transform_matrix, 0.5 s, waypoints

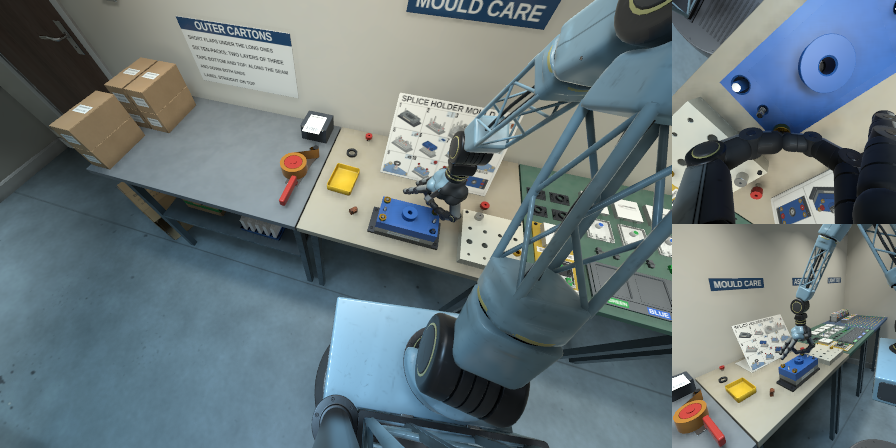R 542 -52 58, 0 -1 -100, 76 65 0, 0, tips 0 -13 150, 30 116 164, 0 6 152, -30 118 162. Base. Camera 6 213 789, 51 7 -86, 14 -99 0
matrix: -0.648 0.762 0.002 0.542 0.762 0.648 -0.007 -0.052 -0.006 -0.003 -1.000 0.058; gripper: 0.000; thumb: 0.000 -0.013 0.150; index: 0.030 0.116 0.164; middle: 0.000 0.006 0.152; ring: -0.030 0.118 0.162
base: 0.000 0.000 0.000

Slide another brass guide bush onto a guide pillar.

matrix: -0.649 0.761 0.002 0.541 0.761 0.649 -0.003 -0.051 -0.004 -0.001 -1.000 0.039; gripper: 0.002; thumb: 0.000 -0.015 0.156; index: 0.030 0.105 0.172; middle: 0.000 0.009 0.157; ring: -0.030 0.103 0.172
